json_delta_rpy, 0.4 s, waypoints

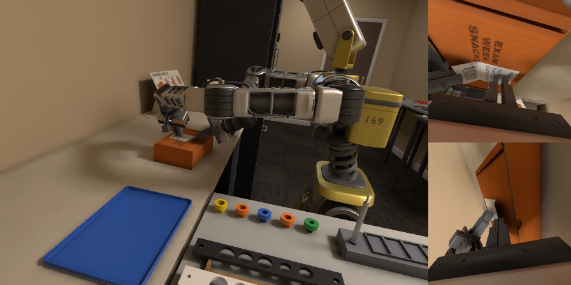R 496 30 956, 87 2 -50, -50 -1 -87, 0. L 581 35 951, 1 -58 -81, 100 2 0, 9. Base. Camera 156 906 1277, 28 -90 -34, -94 -33 9

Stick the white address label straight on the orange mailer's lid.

{"right": {"position": {"x": -0.3, "y": 0.3, "z": 1.0}, "rotation": {"roll": 0.1, "pitch": 0.0, "yaw": 0.0}}, "left": {"position": {"x": -31.2, "y": -0.6, "z": 5.7}, "rotation": {"roll": 0.3, "pitch": 0.2, "yaw": 0.0}, "grip": 0.09}, "base": {"forward": 0.1, "left": 0.0, "turn_left": 0.0}}
